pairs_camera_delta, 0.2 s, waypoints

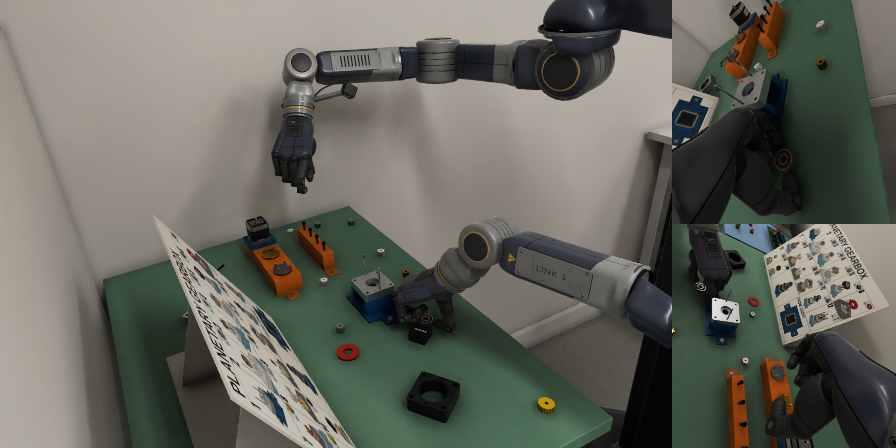R -57 -70 1061, 9 88 47, -15 48 -86, 25, tips 16 19 106, 16 75 108, 6 44 74, -10 40 66, -22 40 60. L 155 177 937, 9 87 48, 82 21 -53, 24, tips 16 -20 106, 16 -75 107, 6 -43 74, -10 -40 66, -22 -40 60. Base. Camera 607, -9 -88 -47

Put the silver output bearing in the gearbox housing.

R: position x=+0 y=+0 z=+0 grip=-1 thumb thumb_x=+0 thumb_y=+0 thumb_z=+0 index index_x=+0 index_y=+0 index_z=+0 middle middle_x=+0 middle_y=+0 middle_z=+0 ring ring_x=+0 ring_y=+0 ring_z=+0 little little_x=+0 little_y=+0 little_z=+0 | L: position x=+0 y=+1 z=+1 rotation rx=-0.1 ry=+0.1 rz=-0.1 grip=-6 thumb thumb_x=+0 thumb_y=-4 thumb_z=+0 index index_x=+0 index_y=+4 index_z=+0 middle middle_x=+0 middle_y=+0 middle_z=+0 ring ring_x=+0 ring_y=+0 ring_z=+0 little little_x=+0 little_y=+0 little_z=+0 | base forward=+0 left=+0 turn_left=+0.0
